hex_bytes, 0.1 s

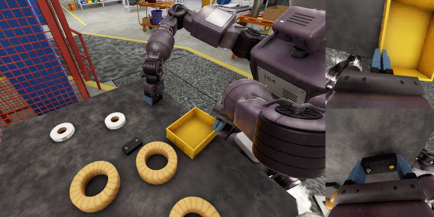R -56 495 633, 1 100 0, 66 0 75, 74. L 208 488 407, -39 85 -35, -68 0 74, 3. Camera 538, -2 67 74, 100 3 0

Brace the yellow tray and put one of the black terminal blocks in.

78A7E671E80280080D4FD800800800800800800FEE
